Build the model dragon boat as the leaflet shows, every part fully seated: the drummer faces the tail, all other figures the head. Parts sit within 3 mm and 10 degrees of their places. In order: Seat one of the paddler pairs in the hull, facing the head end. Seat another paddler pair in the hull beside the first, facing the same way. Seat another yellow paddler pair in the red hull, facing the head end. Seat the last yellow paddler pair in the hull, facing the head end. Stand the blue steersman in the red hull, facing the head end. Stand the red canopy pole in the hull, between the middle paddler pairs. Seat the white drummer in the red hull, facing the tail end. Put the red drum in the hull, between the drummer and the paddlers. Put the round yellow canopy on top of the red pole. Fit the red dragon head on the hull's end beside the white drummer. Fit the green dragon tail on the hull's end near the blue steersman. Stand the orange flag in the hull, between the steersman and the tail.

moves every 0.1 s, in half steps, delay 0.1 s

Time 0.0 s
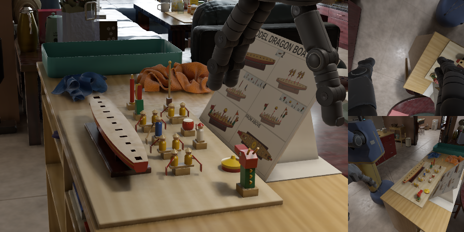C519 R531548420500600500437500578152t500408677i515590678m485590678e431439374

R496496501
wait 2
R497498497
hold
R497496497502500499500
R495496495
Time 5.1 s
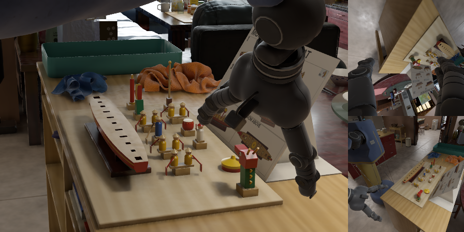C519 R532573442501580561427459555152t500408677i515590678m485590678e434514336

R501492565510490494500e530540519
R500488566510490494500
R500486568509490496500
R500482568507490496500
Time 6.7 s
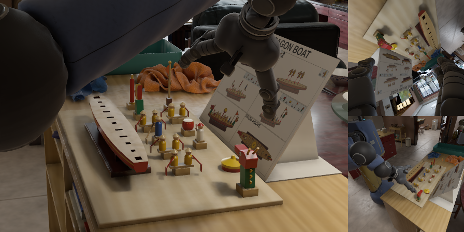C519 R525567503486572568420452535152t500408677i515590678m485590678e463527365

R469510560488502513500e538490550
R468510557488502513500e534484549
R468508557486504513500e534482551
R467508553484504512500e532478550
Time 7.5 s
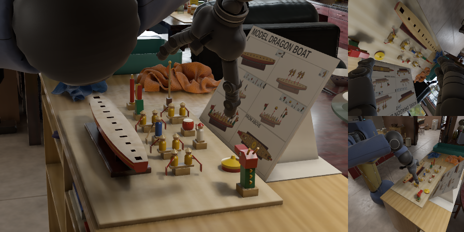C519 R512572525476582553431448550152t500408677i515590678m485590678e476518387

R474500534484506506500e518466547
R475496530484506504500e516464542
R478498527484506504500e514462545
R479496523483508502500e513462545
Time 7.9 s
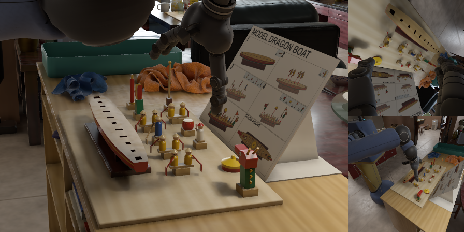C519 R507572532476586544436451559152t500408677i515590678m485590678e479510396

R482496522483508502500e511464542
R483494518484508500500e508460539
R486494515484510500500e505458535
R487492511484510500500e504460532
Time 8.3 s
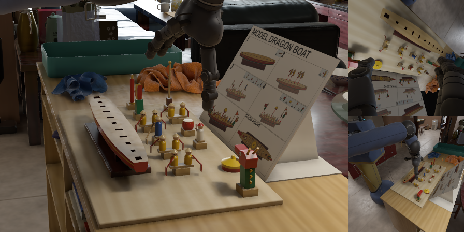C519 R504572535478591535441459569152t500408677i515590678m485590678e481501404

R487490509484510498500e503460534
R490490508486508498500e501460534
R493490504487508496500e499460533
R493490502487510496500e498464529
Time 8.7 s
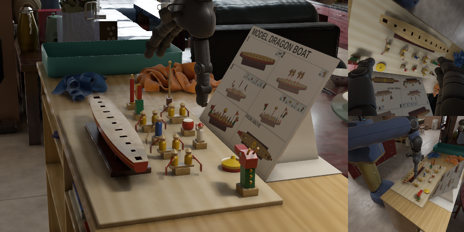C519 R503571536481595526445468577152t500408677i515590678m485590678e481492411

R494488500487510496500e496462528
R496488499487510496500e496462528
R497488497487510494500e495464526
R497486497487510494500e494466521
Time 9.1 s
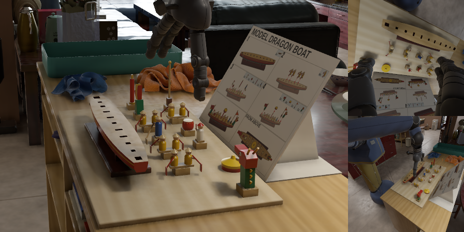C519 R503569536486597519451477584152t500408677i515590678m485590678e480483416

R499486496489510495500e494468523
R499486496489510495500e494468521
R500486494491510495500e493470519
R500486494491508495500e493472519
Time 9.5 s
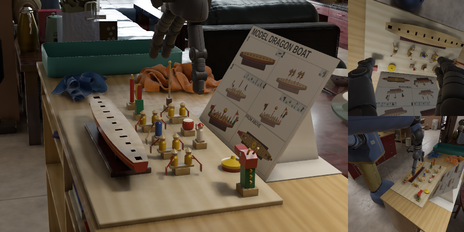C519 R503567535490599512457485589152t500408677i515590678m485590678e478476420

R500486492491508495500e493474519
R502486494491508493500e493474517
R502486494493508494500e492476514
R500488494493508496500e492480512
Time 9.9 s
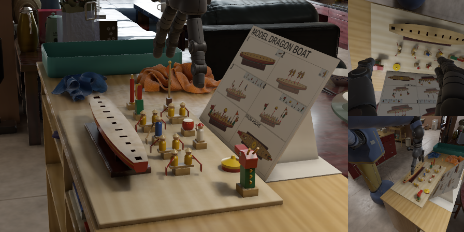C519 R504565533495600507462492592152t500408677i515590678m485590678e476469423

R500488492493506496500e495484511
R500488494495506496500e495484511
R500488494495506496500e495486509
R499488496495506496500e495488509
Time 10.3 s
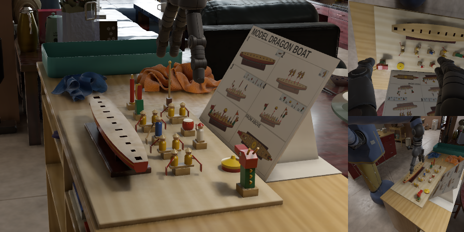C519 R505563531497600503466496594152t500408677i515590678m485590678e474465425

R499490496497504497500e496490507
R499492496497502497500e496492505
R499492496497502497500e498494506
R499492498e501498504
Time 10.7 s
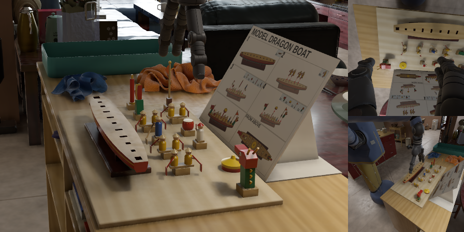C519 R506562530499600501469499595152t500408677i515590678m485590678e473463426

R498494499499502498500e501500504
R498496499e501502502
Re501502502
hold
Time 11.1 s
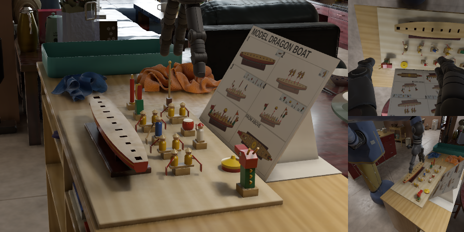C519 R506561530500600500469500595152t500408677i515590678m485590678e473462426

hold
hold
hold
R494494500
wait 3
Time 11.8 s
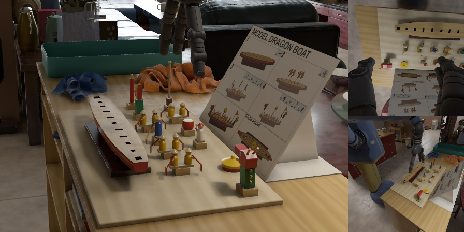C519 R506561530500600500469500595152t500408677i515590678m485590678e473462426

Rt500505500i500495500m500495500
R496498501t500512500i500488500m500488500e499496504
Rt500511500i500489500m500489500e496490505
Rt500510499i500490499m500490499
Rt500507499i500490499m500490499
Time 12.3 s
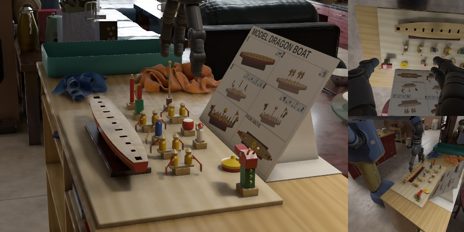C519 R505561530500600500469500595133t500421677i515577678m485577678e472460427

Rt500506500i500489500m500489500
Rt500506500i500488500m500488500
Rt500507500i500488500m500488500
Rt500508500i500488500m500488500
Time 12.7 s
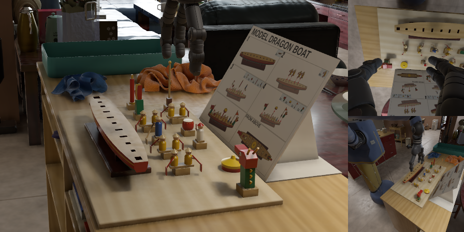C519 R506561530500600500469500595110t500430677i515562678m485562678e472460427

Rt500508500i500488500m500488500
Rt500508500i500488500m500488500
Rt500509500i500488500m500488500
Rt500509500i500488500m500488500
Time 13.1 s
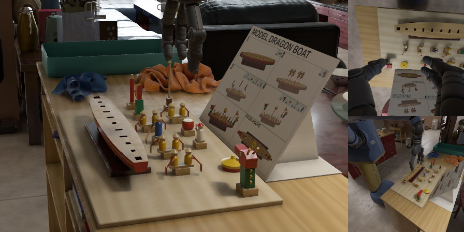C519 R506561530500600500469500595086t500440677i515548678m485548678e472460427

Rt500510500i500488500m500488500
Rt500510500i500488500m500488500
Rt500511500i500488500m500488500
Rt500512500i500488500m500488500
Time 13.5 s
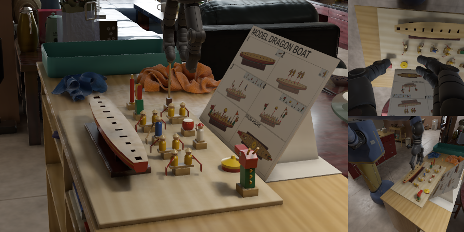C519 R506561530500600500469500595059t500452677i515533678m485533678e472460427

Rt500512500i500488500m500488500
Rt500512500i500495500m500495500
Rt500512500i500495500m500495500
Rt500512500
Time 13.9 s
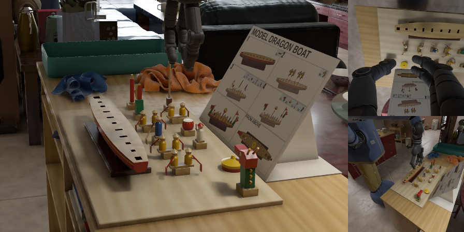C519 R506561530500600500469500595034t500467677i515524678m485524678e472460427

Rt500501499
Rt500505498i500494498m500494498
Rt500502500i500499500m500499500
Rt500508499i500496499m500496499
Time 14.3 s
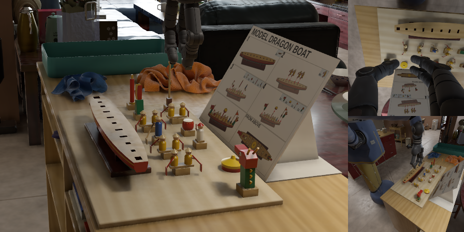C519 R506561530500600500469500595023t500474676i515519677m485519677e472460427

Rt500511497i500494498m500494498
Rt500499500i500501500m500501500
R496498499t500498502i500505501m500505501e497496503
R496502499e495492505
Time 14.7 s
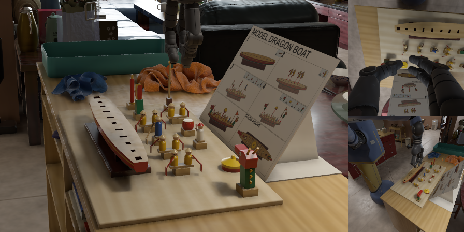C519 R506561530500600500469500595019t500478676i515519677m485519677e471459427

R496504501i500503501m500503501e499498504
R498510501
R498514501
R498518499
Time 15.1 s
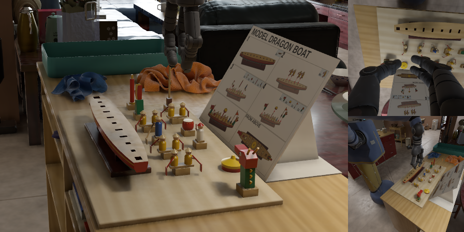C519 R505564530500600500469500595022t500477677i515522678m485522678e471459427

R496520499502502501500
R496524499
R496526501
R498530501
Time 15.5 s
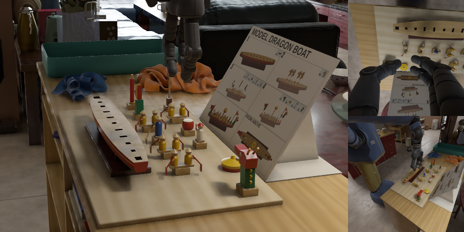C519 R505570530500600501470499595022t500477677i515522678m485522678e473462427

R498532501502498501500e510518501
R496532501
R496530501
R496532501502500501500e516538494
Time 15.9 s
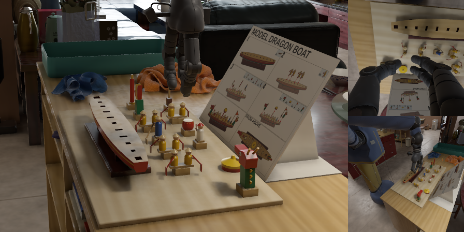C519 R505577530499600501469498595022t500477677i515522678m485522678e475466427

R498532499
R498534499
R496532501502500499500
R496532501
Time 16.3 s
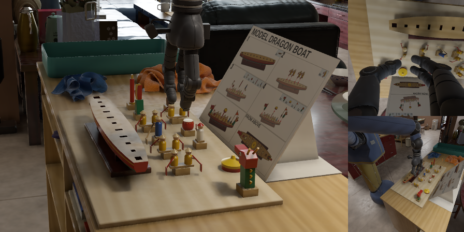C519 R505585530499600503469497595022t500477677i515522678m485522678e477472426

R496532501
R498532501502500501500
R498530499
R496532499
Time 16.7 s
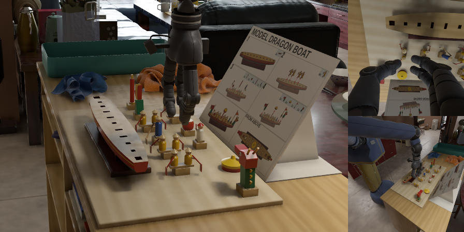C519 R505592530499600504469496595022t500477677i515522678m485522678e479476426

R496530501e507516504
R498528501e507514506
R498526499e506516500
R496524499
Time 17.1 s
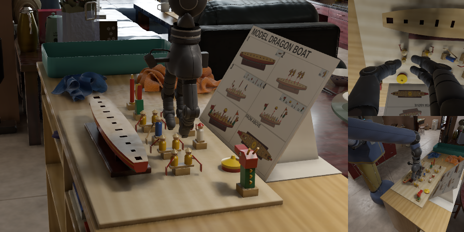C519 R505599530499600504469496595022t500477677i515522678m485522678e480479426

R496520499
R498516499e509530496
R498512499
R498510499
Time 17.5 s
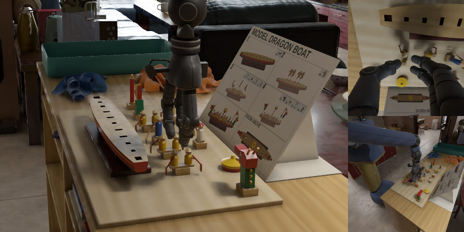C519 R505604530499600504469496595022t500477677i515522678m485522678e482483426

hold
R496500501
R496500501
hold
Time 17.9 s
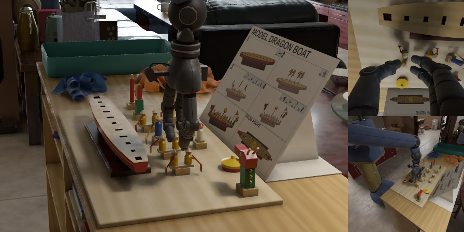C519 R505605530499600504469496595022t500477677i515522678m485522678e482484426

hold
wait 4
R498504501t500501500
R498514501502500499500t500505498i500497499m500497499
R498532501t500501500i500499500m500499500e512538495
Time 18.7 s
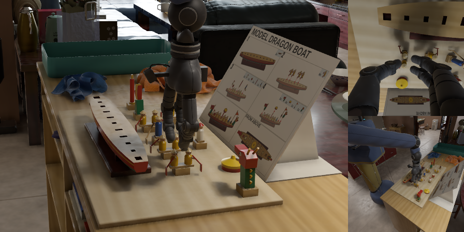C519 R505606530499600504469496595021t500478677i515522678m485522678e482485426

R498544499t500504499i500497499m500497499e516556494
R498538499t500498501i500500501m500500501
R498522499
R498506501
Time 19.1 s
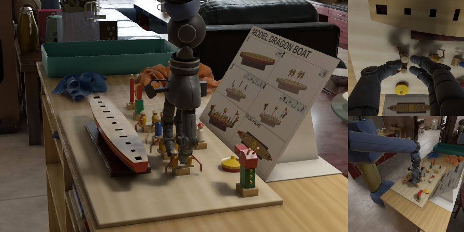C519 R506614530499600505469495595017t500480676i515520678m485520678e484492426

Rt500499500
hold
hold
hold
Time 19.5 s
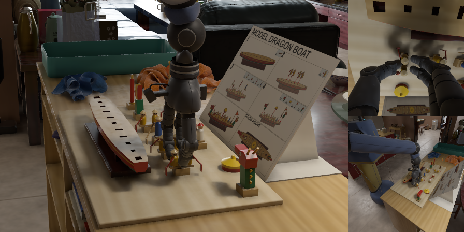C519 R506615531499600505469495595020t500478677i515520679m485520679e484493426

Rt500504500i500495500m500495500
Rt500505500i500494499m500494499
Rt500505500i500494499m500494499
Rt500505500i500494500m500494500
Rt500505500
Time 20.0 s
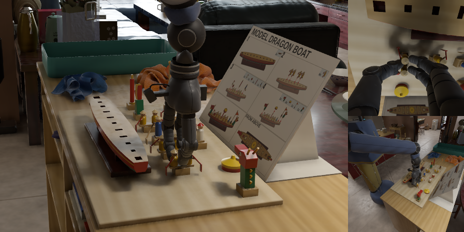C519 R506615531499600505469495595008t500484677i515514678m485514678e484493426

Rt500500499i500499500m500495500
Rt500503499i500497499m500498499
Rt500508497i500493497m500495497
Rt500513495i500490496m500492496
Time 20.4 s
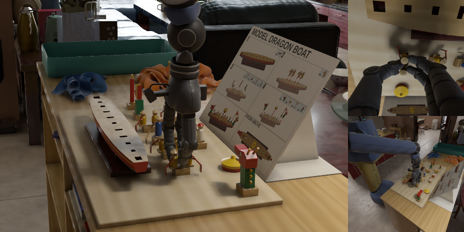C519 R506615531499600505469495595004t500485676i515513678m485512678e485493426

Rt500513494i500489495m500490495
R498494501t500513494m500490496
R498488501
R498478501t500512495
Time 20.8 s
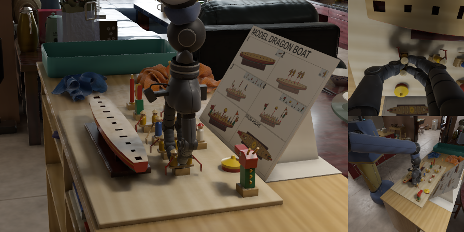C519 R506614531499600505469495595002t500487676i515512678m485511677e484492426

R496454501i500490496
R495432503500498500500
R490420508500486500500e490464499
R483426518501472498500e490460514
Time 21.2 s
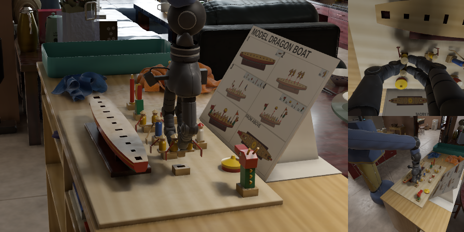C519 R505602531499600505465495594002t500487676i515512678m485511677e483487424

R473446530499452498500e493464531
R465472538497436497500e498476543
R459490545499424498500e499478549
R458494547499418498500e498478551
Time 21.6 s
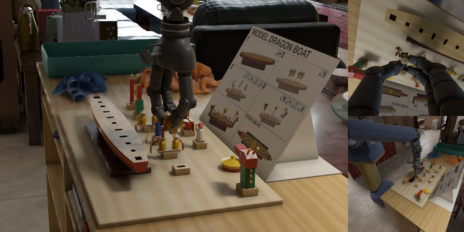C519 R498596539499600504429497570002t500487676i515512678m485511677e481480432

R456494546499418498500e498478553
R456496548499418498500e497480555
R456498548499416498500e495478557
R456498548501416498500e493480556
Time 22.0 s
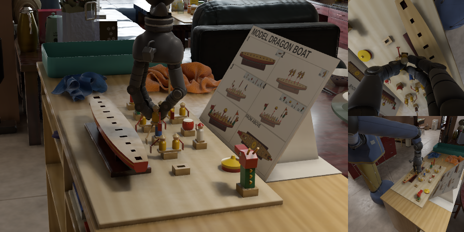C519 R490595549500600502401499515002t500487676i515512678m485511677e480474444

R456496548500416500500e493480556
R456496546498416499500e490480558
R456496548498416499500e489482561
R456496548500418500500e490488558
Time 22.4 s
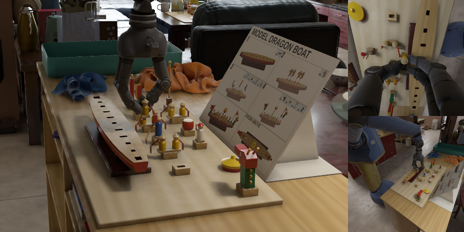C519 R480596559500600500411500454002t500487676i515512678m485511677e478468457

R456494548500418500500e499506549
R456496548500416500500e498510551
R456498546500416500500
R456496548499416502500
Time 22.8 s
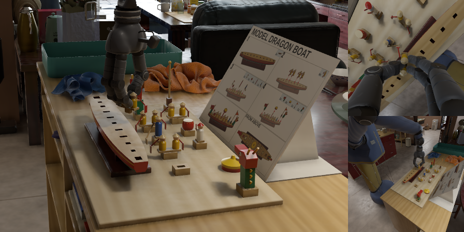C519 R472595569500600499454499411002t500487676i515512678m485511677e476467468

R454496547498416501500
R456498548498418501500e476478566
R461498543499426502500e476480558
R468496535499438502500
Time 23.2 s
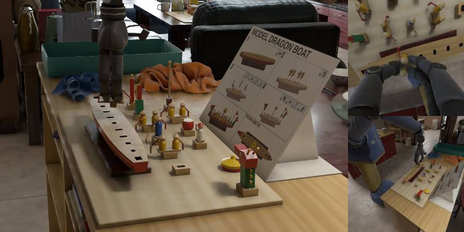C519 R463595579500600497512497401002t500487676i515512678m485511677e470462482

R477498523499456502500
R486500515500474500500
R492508506500488500500
R495512503
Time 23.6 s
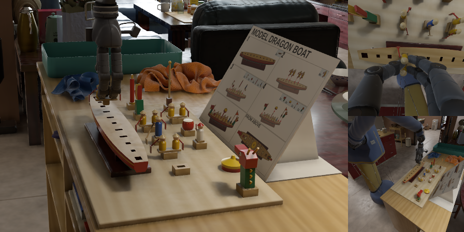C519 R460596582501600496535496406002t500487676i515512678m485511677e468461487

R496508501
hold
hold
hold
